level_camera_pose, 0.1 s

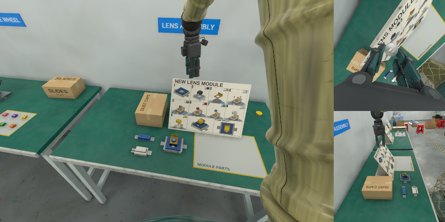R 130 335 690, 13 99 0, 21 -3 -98, 32. Base. Camera 666, 0 65 76, 100 0 0
R532584422513599500521497402032 B500500500

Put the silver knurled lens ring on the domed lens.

R526589410514599500542494409000
